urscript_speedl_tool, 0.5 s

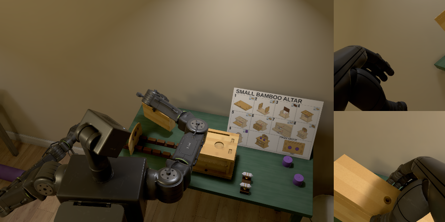R -113 1169 1212, -17 97 17, 61 -3 79, 49, tips 13 7 105, 17 69 105, 3 69 105, -10 69 102, -23 73 92. L -483 1209 1078, 30 71 63, -30 70 -64, 43, tips 12 -11 104, 18 -67 105, 3 -67 105, -10 -67 102, -24 -69 92. Base. Camera 1342, -4 70 71, 100 6 0

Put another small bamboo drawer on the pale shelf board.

speedl(in_tool([-0.035, -0.009, -0.084, -0.27, 0.39, -0.97]), a=5) # right
rq_move(148) # right
set_thumb([-0.002, 0.002, -0.002]) # right
set_index([0.002, 0.000, 0.000]) # right
set_middle([0.000, 0.000, 0.000]) # right
set_ring([0.000, 0.000, 0.000]) # right
set_little([0.000, 0.000, 0.000]) # right
speedl(in_tool([0.001, 0.000, 0.000, 0.00, 0.00, 0.00]), a=5) # left
rq_move(118) # left
set_thumb([0.000, 0.000, 0.000]) # left
set_index([0.000, 0.000, 0.000]) # left
set_middle([0.000, 0.000, 0.000]) # left
set_ring([0.000, 0.000, 0.000]) # left
set_little([0.000, 0.000, 0.000]) # left
set_base([0.000, 0.000, 0.000])
